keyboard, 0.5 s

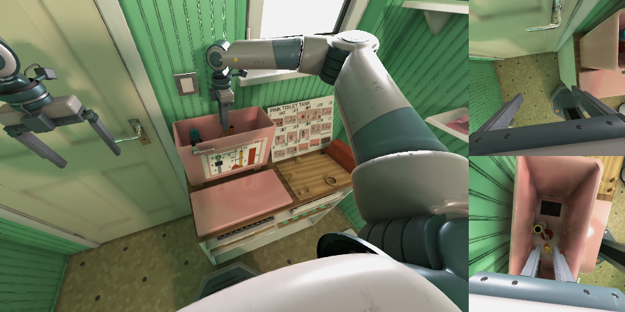R -43 410 546, 0 100 1, 33 1 -94, 30. L -416 337 299, 0 100 0, 94 0 34, 128. Base. Head -20 48. Camera 1472, 0 75 67, 100 0 0

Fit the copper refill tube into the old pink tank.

R> d44 r28 w4 x4
